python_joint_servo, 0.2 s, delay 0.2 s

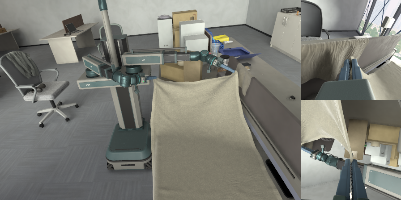R joints -41 69 62 74 -92 -94, 295 349 312, -65 70 -28, -72 -69 -6, 3. L joints 82 76 78 64 -40 -49, 288 882 311, 68 68 -28, 73 -59 35, 4. Torso joints 639. Camera 1442 432 848, -84 -9 -53, -5 99 -10
right.servo_j([-0.719, 0.069, 0.062, 1.291, -1.599, -1.639])
right.gripper.move(0.003)
left.servo_j([1.432, 0.076, 0.078, 1.124, -0.692, -0.851])
left.gripper.move(0.004)
torso.move(0.639)

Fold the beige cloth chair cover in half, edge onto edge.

right.servo_j([-0.711, 0.062, 0.055, 1.458, -1.565, -1.607])
right.gripper.move(0.000)
left.servo_j([1.455, 0.072, 0.074, 1.400, -0.672, -1.023])
